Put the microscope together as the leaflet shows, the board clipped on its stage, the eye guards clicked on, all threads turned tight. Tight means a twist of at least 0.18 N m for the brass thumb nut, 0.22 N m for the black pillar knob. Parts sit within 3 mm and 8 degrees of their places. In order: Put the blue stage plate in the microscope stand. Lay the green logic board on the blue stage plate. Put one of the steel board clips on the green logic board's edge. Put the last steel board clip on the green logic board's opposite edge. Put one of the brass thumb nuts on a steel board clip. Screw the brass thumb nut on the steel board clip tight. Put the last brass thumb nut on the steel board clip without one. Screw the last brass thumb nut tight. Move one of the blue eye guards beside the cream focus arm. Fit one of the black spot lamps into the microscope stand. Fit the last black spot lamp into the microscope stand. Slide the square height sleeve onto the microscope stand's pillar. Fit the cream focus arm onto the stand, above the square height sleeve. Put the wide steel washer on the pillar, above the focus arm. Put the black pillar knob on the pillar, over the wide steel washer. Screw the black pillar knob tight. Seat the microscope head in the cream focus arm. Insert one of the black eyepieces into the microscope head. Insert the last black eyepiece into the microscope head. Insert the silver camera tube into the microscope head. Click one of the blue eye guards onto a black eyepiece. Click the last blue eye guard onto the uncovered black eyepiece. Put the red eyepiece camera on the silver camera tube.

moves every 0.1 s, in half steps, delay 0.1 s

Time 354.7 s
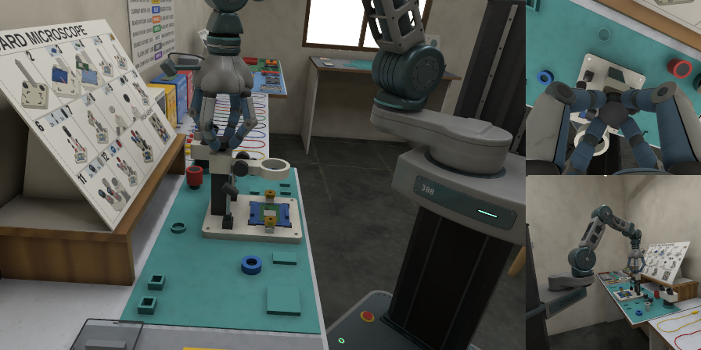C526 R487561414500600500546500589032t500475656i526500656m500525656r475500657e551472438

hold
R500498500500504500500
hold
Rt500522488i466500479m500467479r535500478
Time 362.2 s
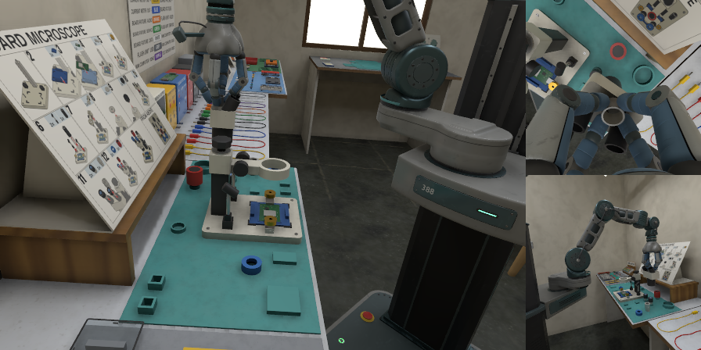C526 R485549450499600501509500600020t500480656i519500657m500520657r480500657e556471453

R561464420
R562464418
R561464420e547486488
R559468419
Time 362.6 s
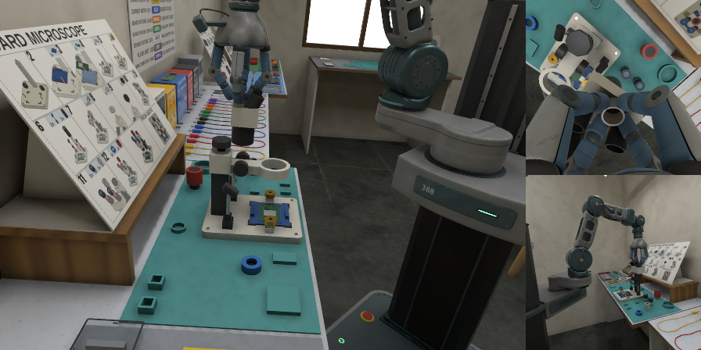C526 R497543433499600501509500600020t500480656i519500657m500520657r480500657e567466449

R560472421
R555484426500498500500
R546500437
R531514458
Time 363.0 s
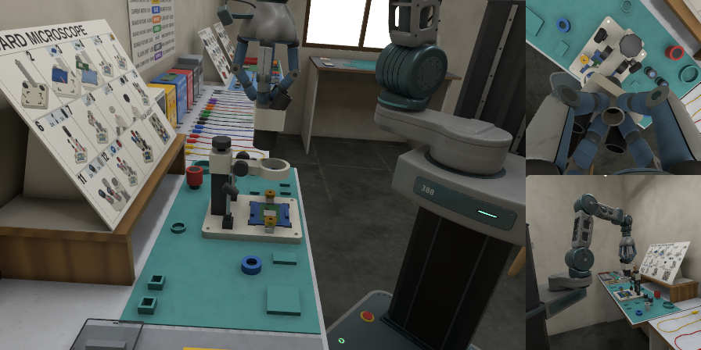C526 R509540417499600501508499600020t500480656i519500657m500520657r480500657e574463447

R517522480499500497500
R506518494
R501506498
R500498500
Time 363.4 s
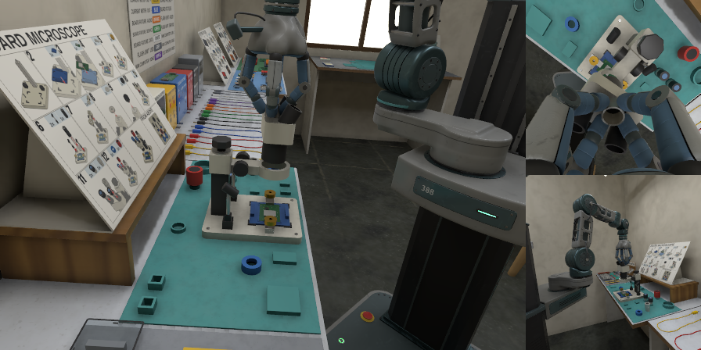C526 R511544415500600501509499600020t500480656i519500657m500520657r480500657e574464446

hold
hold
R500498500499504497500
R499500497500508496500
R499502495500508496500
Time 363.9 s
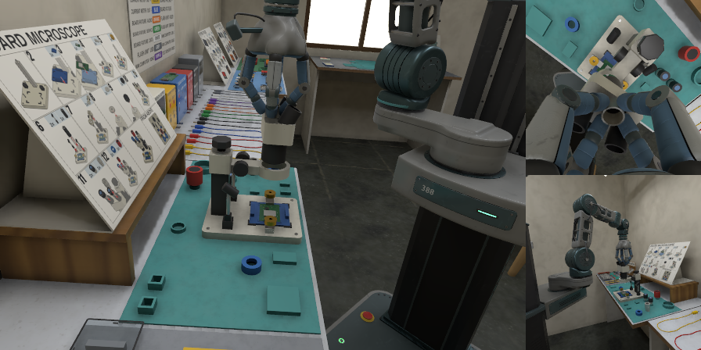C526 R511544415501600500510499599020t500480656i519500657m500520657r480500657e573464446

R499502495502508497500
R501502498
R500504500
R502504501t500528482r543500465
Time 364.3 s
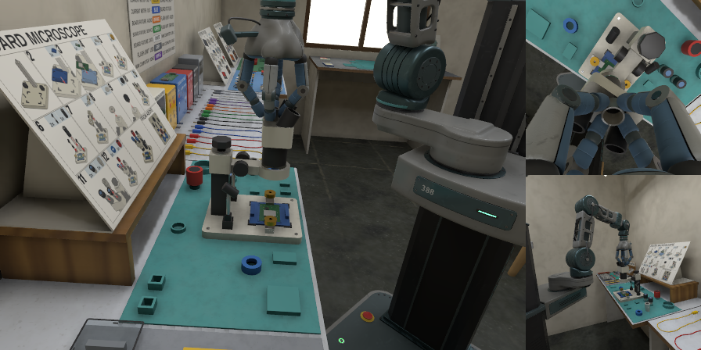C526 R511546414503600501515498599020t500480656i519500657m500520657r480500657e571464445

R500504500
hold
hold
hold
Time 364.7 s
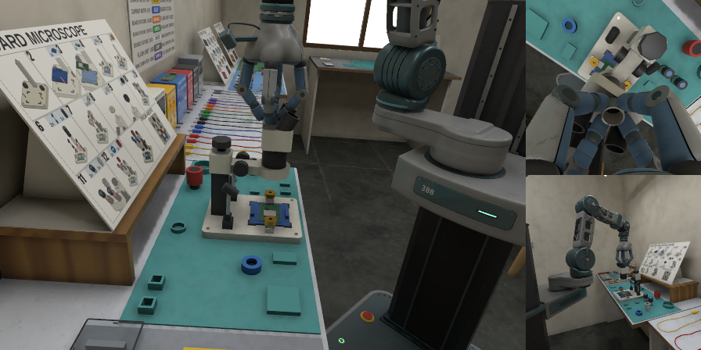C526 R510547414502600501515498599020t500480656i519500657m500520657r480500657e571464445

R502508501
R502520501
R502526501
R500526500
